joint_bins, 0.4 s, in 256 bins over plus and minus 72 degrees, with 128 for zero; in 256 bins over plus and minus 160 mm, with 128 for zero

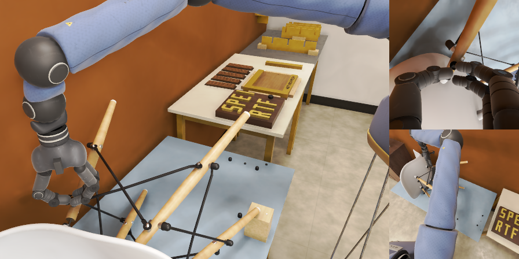R joints 101 11 -115 65 -73 19 -50, 950 -36 357, 0 0 -100, -97 -25 0, 0, tips 0 -13 159, 15 12 160, -15 7 158. Torso joints 748. Base. Camera 686 528 889, -5 -86 -51, -100 6 0

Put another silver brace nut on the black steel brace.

122 128 141 121 118 118 198 0 128 128 128 128 128 128 128 127 128 128 128 128 128
